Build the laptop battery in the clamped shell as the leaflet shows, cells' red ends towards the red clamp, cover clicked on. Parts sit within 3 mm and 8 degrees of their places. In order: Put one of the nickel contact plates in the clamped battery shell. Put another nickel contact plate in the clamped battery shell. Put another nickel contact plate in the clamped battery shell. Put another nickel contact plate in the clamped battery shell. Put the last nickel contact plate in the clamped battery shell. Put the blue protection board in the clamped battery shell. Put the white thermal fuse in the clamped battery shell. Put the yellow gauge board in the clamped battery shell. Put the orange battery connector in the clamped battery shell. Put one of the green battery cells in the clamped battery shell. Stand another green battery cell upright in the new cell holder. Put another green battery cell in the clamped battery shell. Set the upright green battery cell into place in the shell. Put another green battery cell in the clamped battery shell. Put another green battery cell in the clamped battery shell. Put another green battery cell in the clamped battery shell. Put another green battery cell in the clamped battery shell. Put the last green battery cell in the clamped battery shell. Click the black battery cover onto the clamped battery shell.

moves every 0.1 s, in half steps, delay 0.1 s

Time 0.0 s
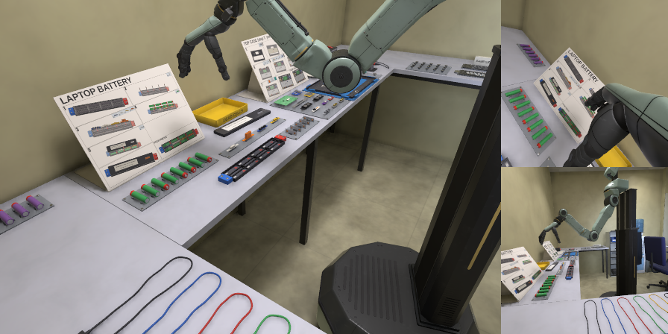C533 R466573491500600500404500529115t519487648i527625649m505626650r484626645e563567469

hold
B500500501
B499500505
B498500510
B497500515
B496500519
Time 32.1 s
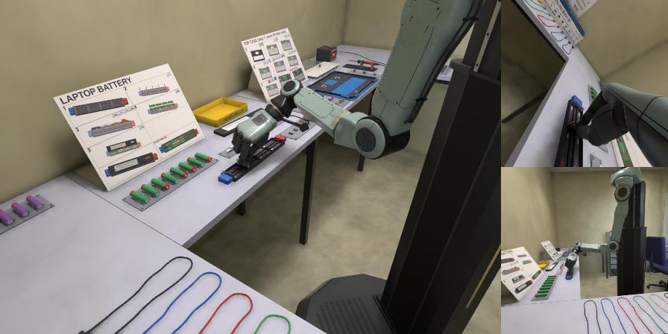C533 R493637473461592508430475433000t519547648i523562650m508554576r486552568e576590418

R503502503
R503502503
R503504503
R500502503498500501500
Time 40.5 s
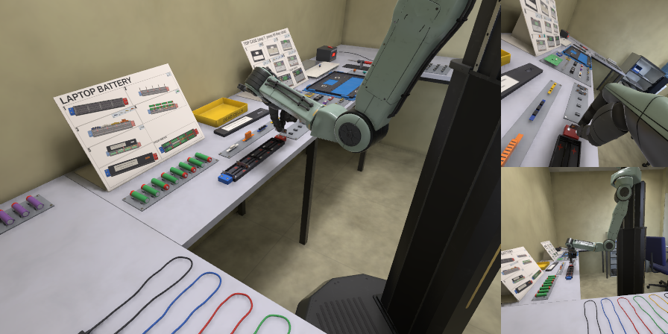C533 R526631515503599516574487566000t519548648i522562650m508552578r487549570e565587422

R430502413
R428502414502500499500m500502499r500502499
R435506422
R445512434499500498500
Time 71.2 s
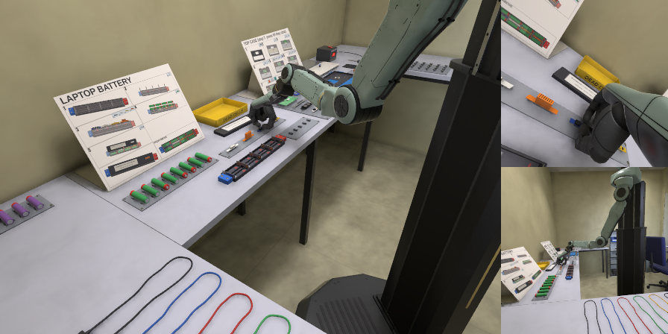C533 R512643541499600500426499567000t523543629i524570631m508552590r487549580e569581444

Rt500503500i501495500
Rt499504500i500495500
Rt500500499i500498499
R500502500t500503497i500496497m500500497r500500498
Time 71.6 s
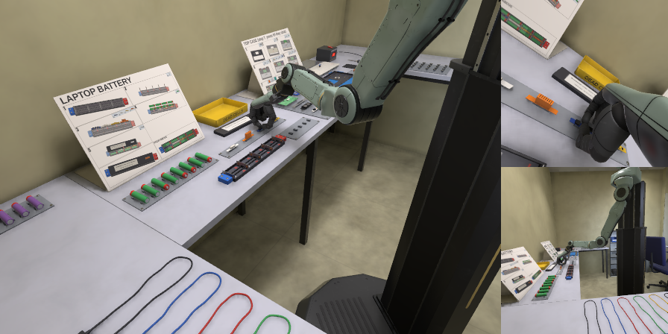C533 R512643541499600500426499567000t522544630i525566632m508552590r487549580e569581444

Rt501504497i501496496m500499496r500500496
R500492500t501505497i501495497m500500496
R499478498m500500496r500500497
R495468485499500498500m500500496r500500497
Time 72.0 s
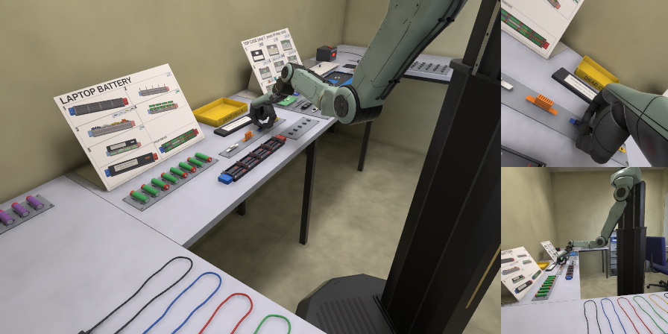C533 R512642541499600500426499567000t522544629i525566631m508552586r487549576e569581444

R488466465t501505498m500500496r500500497
R480472443500500497500m500500496r500500497
R473482420500500494500m500500496r500501497
R467490401
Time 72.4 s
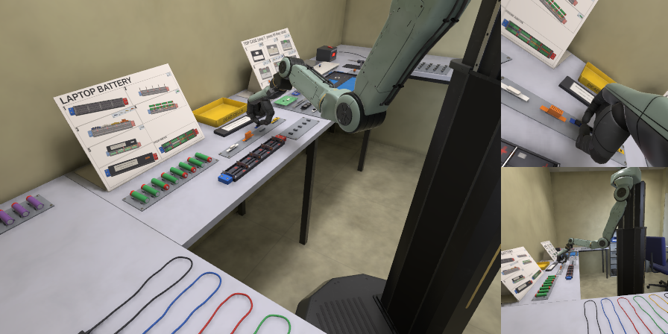C533 R509635534501600500426500568000t522544629i525566631m508552581r487549573e569583438

R464498394499500496500m500501497r500501497
R464502394498500494500
R464502394498500494500m500501498r500501497
R462502392498500494500
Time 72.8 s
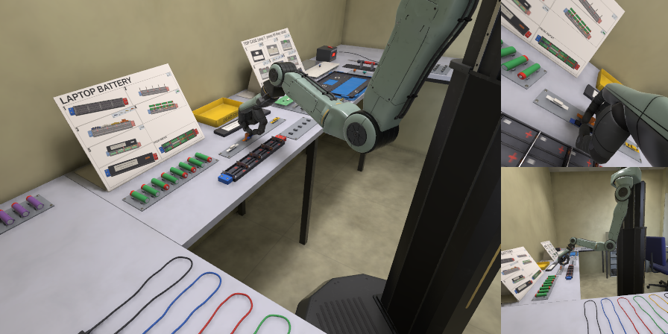C533 R502634511504600500426503568000t522544629i525566631m508553577r487550569e571588422

R462500392498500494500
R464500394499498496500
R465502395499498496500
R469506403499500496500
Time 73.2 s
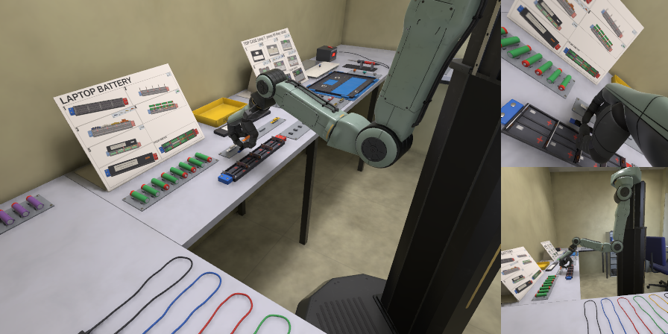C533 R493634484509600500427506568000t522544629i525566631m508554576r487551567e575591411

R472512416497500497500
R479518439497500497500
R488522465
R494522484
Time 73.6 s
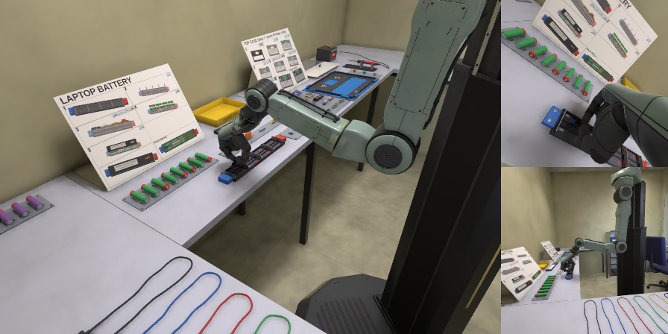C533 R488637467512599500427508568000t522544629i525566631m508554576r487551567e579591405

R499514496
R500506500
hold
hold
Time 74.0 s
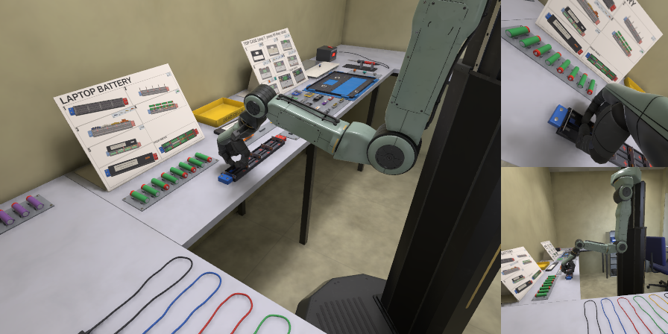C533 R488640466512599500427509568000t522544629i525566631m508554576r487551567e579591405

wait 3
R500506503493500498500
R498512504489500499500
R497514503492498499500
R500510500
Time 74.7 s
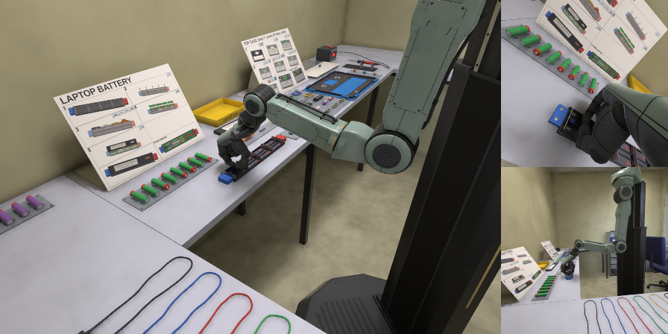C533 R488641466512599495427512567000t522544629i525566631m508554576r487551567e578591406

R500506497500500500500
R500504497
R499504498
R498506501
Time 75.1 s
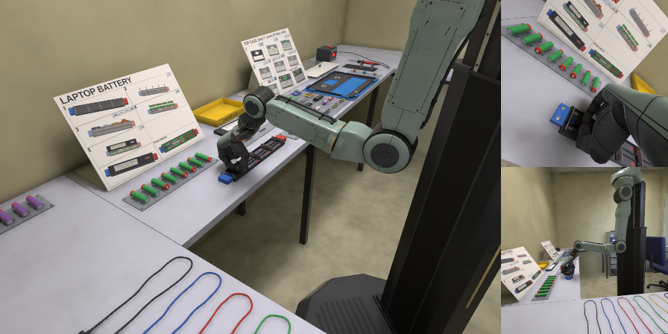C533 R488643466513599494427514567000t522544629i525566631m508554576r487551567e577591406

R498504501
R500502500
R502504499501500507500
R503506500501500513500
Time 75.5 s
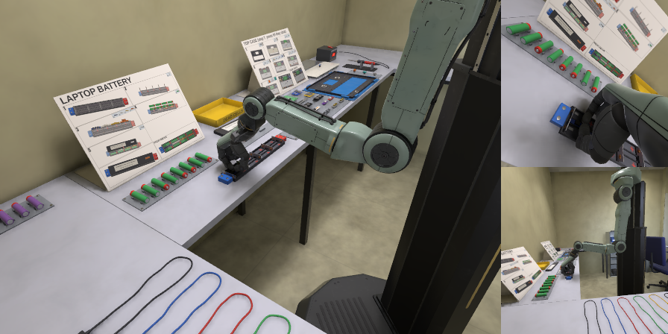C533 R488644466513599494427513567000t522544629i525565631m508554576r487551567e577591406

R503506500500500516500
R503508500500500516500
R503506500501500510500
hold
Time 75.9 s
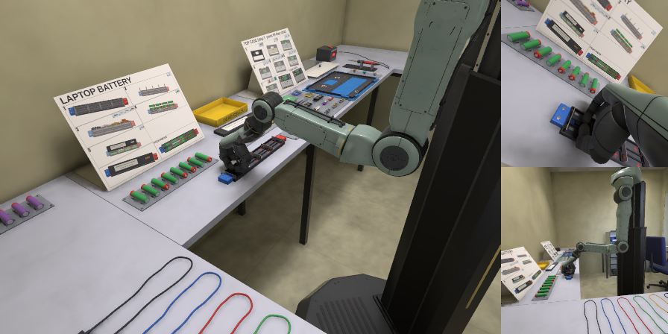C533 R488645466501600495425505567000t522543629i525565631m508554576r487551567e582591403

hold
R500500500500500500500
hold
hold
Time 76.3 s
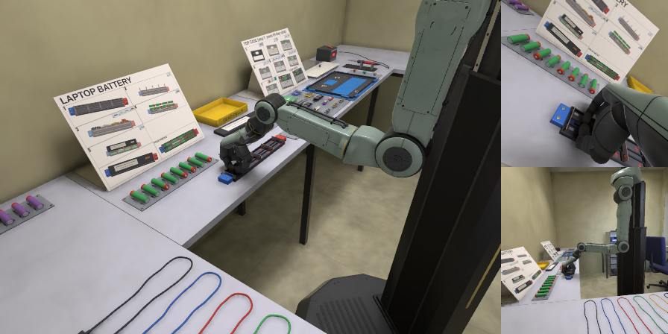C533 R488645466500600495425503567000t522543629i525565631m508554576r487551567e583591402

hold
Rt501505498i501496498r500501500
Rt500502499i500498499
Rt500499500i500501500r500499500
Rr500499500
Rt500499500
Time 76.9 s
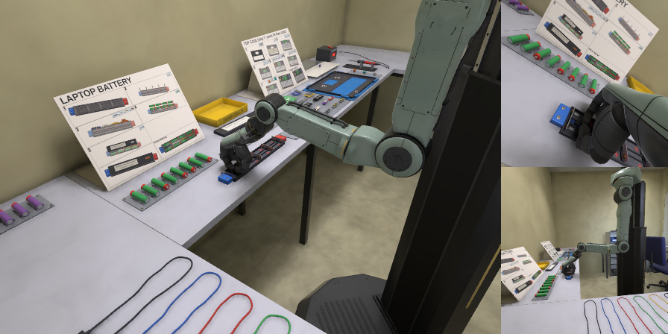C533 R488645466500600495425503567000t522543629i525565631m508554576r487551567e583591402

Rt500498500i500502500
Rt500497500i499503500
Rt500494500i499509500m500499503r500499502
Rt500496500i498510500m500499507r500499506
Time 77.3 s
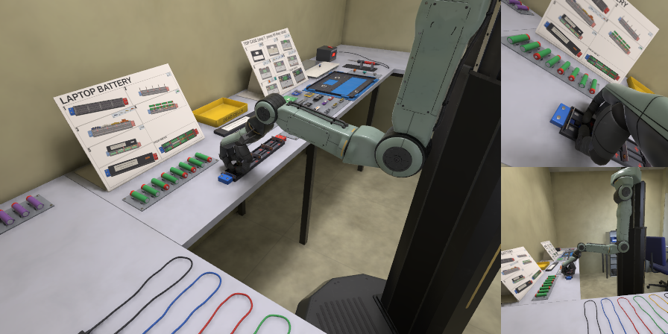C533 R488645466500600495425503567000t522541629i525567630m508554576r487551567e583591402

Rt500499500i499509501m500498509r500497508
Ri499506501m500500507r500498507
R500492500499500498500m500501506r500500506
R500480500m500500503
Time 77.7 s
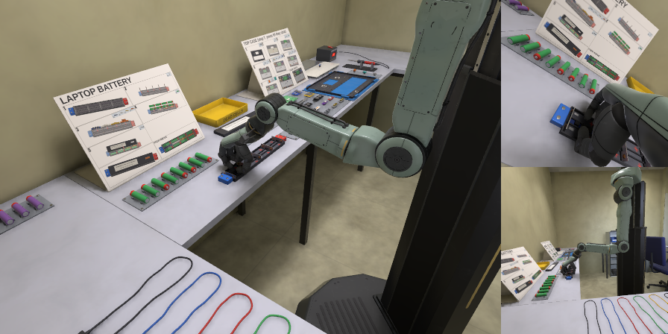C533 R488644466500600495425503566007t522538629i524576630m508552586r487548576e583591402

R498470507i500500501m500500503
R499468511i500497500r500500501
R498470525502500499500i500496500
R496478541503500500500
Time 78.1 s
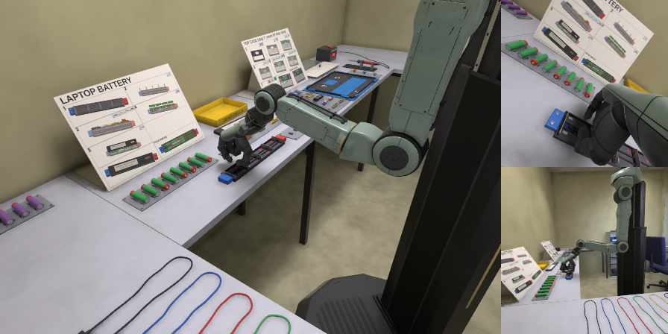C533 R488638468500600495425503567007t522538629i523576631m508552589r487549579e582591403

R493486559503500500500
R493490572i500499500
R491494584503502500500
R491500593506502500500
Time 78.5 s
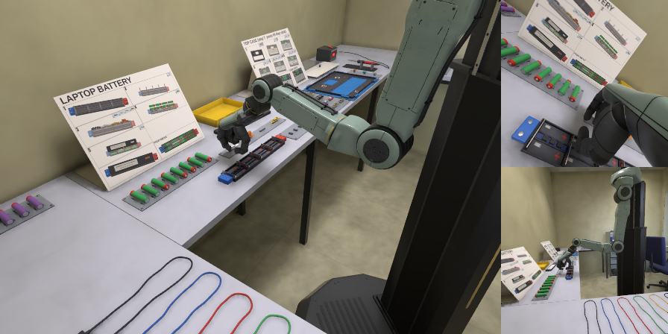C533 R486635480500600496425503566006t522538629i524575631m508552589r487549579e576591409

R491504587506500500500
R492506573
R495510549503500500500
R498514528
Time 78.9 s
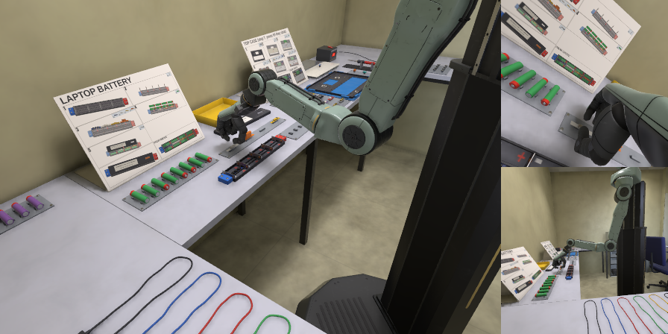C533 R484636499500600498426501567006t522539629i524574631m508552589r487549579e567588420

R499514511503502500500
R500510503
hold
hold
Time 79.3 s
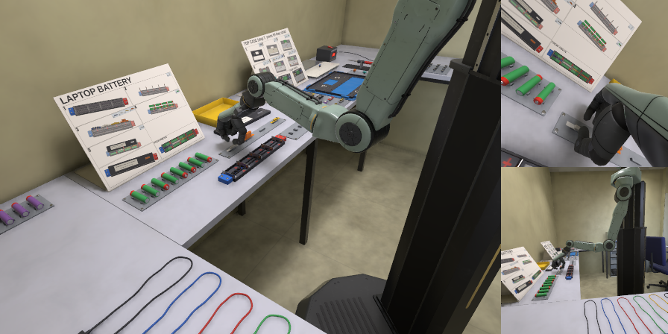C533 R483639503500600500426500567006t522539629i524574631m508552589r487549579e566587422

hold
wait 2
R500508497
R500516497500498500500
R500518500
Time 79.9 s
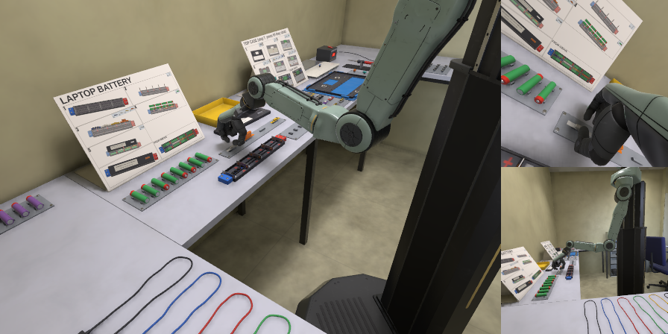C533 R484640503500600500426500567006t522539629i524574631m508552589r487549579e566588422

R501514502
R500508500
R500506500
hold
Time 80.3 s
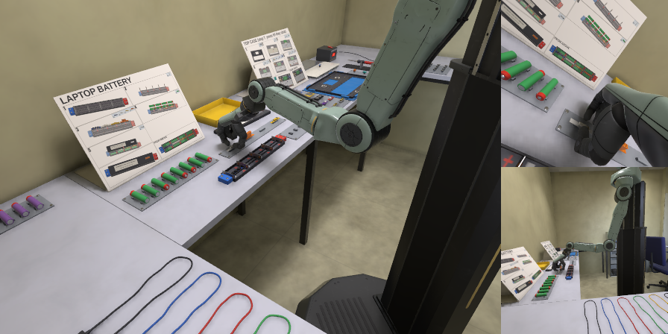C533 R484643503500600500426500567006t522539629i524574631m508552589r487549579e566588422

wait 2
Rt500503500i500496500
Rt500504500i501495500
Rt500504500i501494500
Rt500504500i501494500
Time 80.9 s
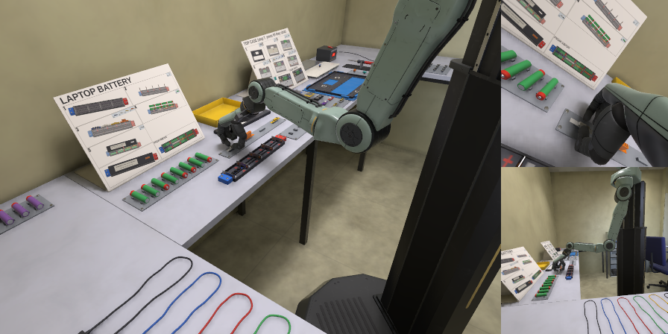C533 R484643503500600500426500567002t522541629i524571631m508552589r487549579e566588422

Ri500494500
Rt500503500i500495500
Rt500500499i500498499
Rt501503497i501497497m500500498r500500498
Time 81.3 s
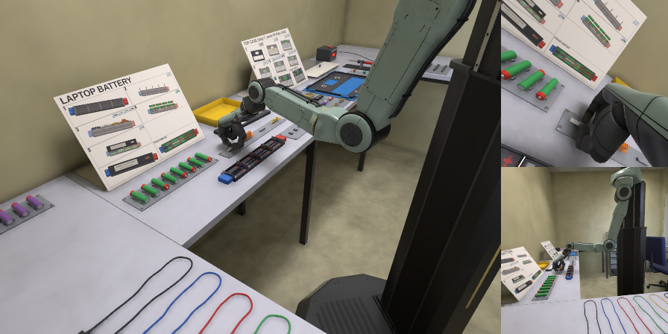C533 R483643503500600500426500567000t522544630i525566632m508552589r487549579e566588422

R502494499m500500496r500500496
R502480499t501505498i501495498
R505468493502500499500i501495498m500500496r500500497
R510466484500500497500m500500496r500500497
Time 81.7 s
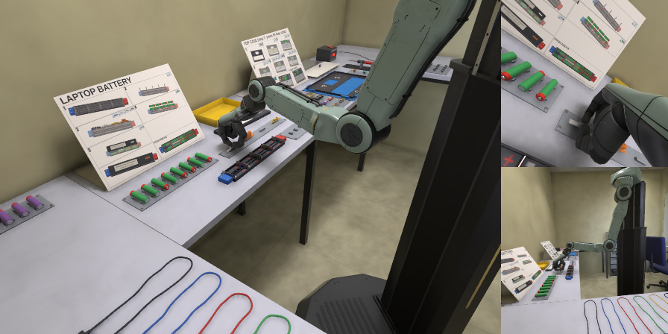C533 R484641503500600500426500567000t522544628i525565631m508552586r487549576e567588422

R518472471500500494500m500500496r500500497
R524480458499500493500t500505498m500500496r500501497
R534490444498500491500m500500496r500501497
R540498436498500489500
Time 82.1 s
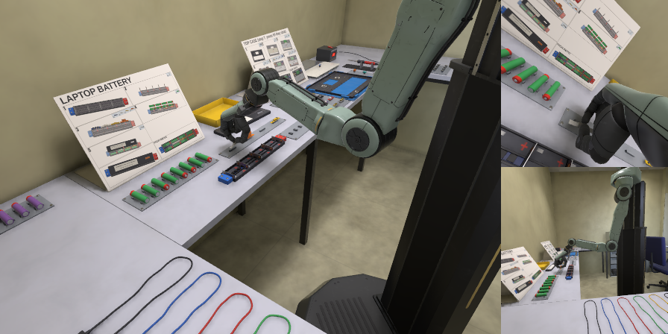C533 R488635496504600500426502567000t523544629i525565631m508552581r487549572e570589417

R538506440498500489500m500501497r500501497
R532512448498500491500
R524518463498500494500
R513524478499500496500m500501499r500501499
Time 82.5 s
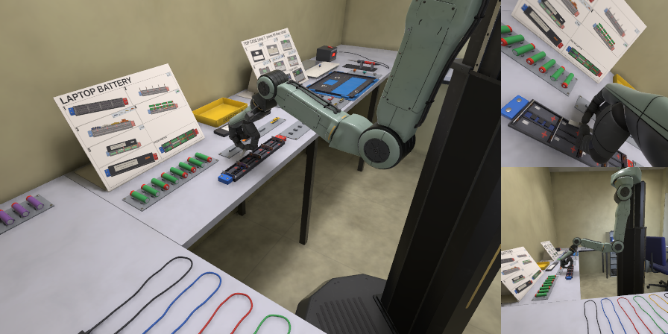C533 R497635484511599500426508567000t522544629i525565631m508553577r487550569e577591409

R505522490
R502514499
hold
R500502500
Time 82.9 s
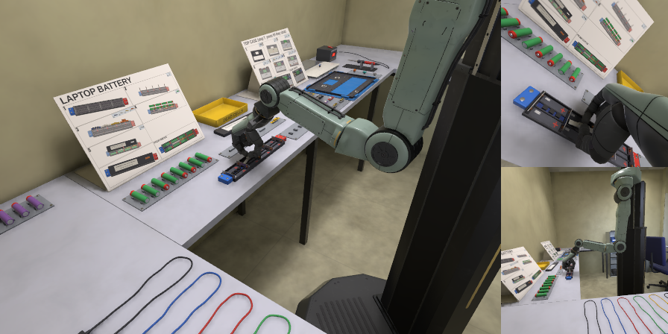C533 R499640481512599499426510567000t522544629i525565631m508554576r487551568e579591406

hold
hold
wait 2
R501502502488502510500
R502504506476506518500
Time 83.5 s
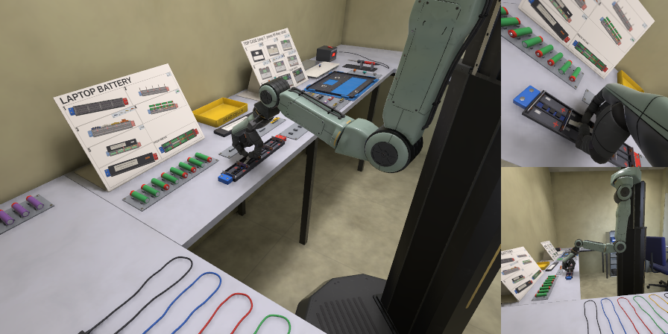C533 R498640481511599498426510567000t522544629i525565631m508554576r487551568e579591406

R502506506479506516500
R501508504486502512500
R500512500
R502510499
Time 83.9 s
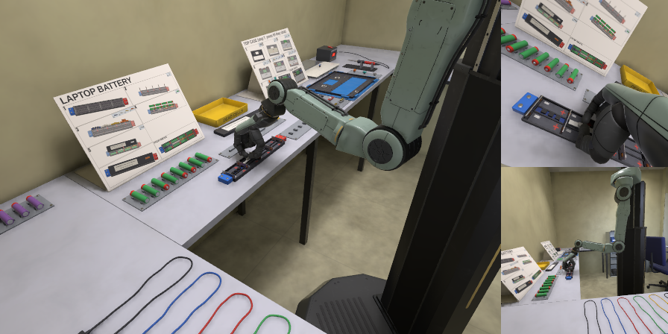C533 R498642481500599484427511568000t522544629i525565631m508554576r487551568e579591408

R500508497
R499504498
R499504498
R499506498
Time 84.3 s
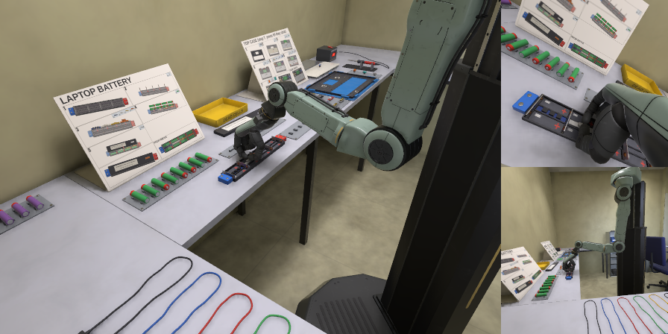C533 R498643481500599484427511568000t522544629i525565631m508554576r487551568e579591408

hold
R498502501500500503500
R501504502499500508500
R503504500501500513500
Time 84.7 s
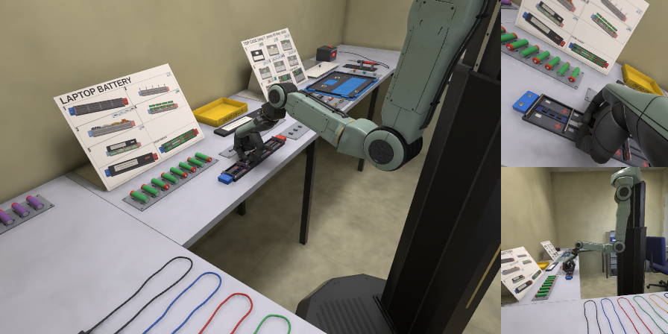C533 R498644481499599484427510568000t522543629i525565631m508554576r487551568e579591408

R503506500502500514500
R503506500502500514500
R503504500499500508500
hold
